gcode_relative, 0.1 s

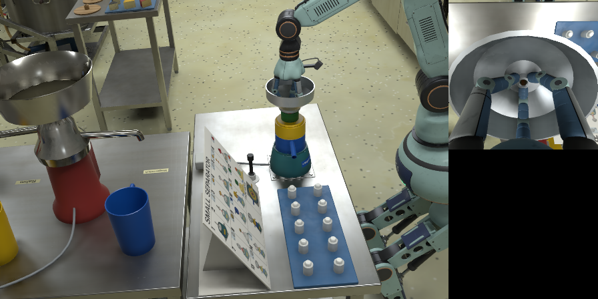R 400 -73 266, 0 0 -100, 51 86 0, 16, tips 0 -15 146, 14 8 146, -14 8 146. Base. Camera 575 1294 1063, 3 -82 -58, -100 3 -9

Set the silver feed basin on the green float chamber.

G91 G1 X0.0 Y0.0 Z-6.2 A0.0 B0.0 C0.0 S1.2
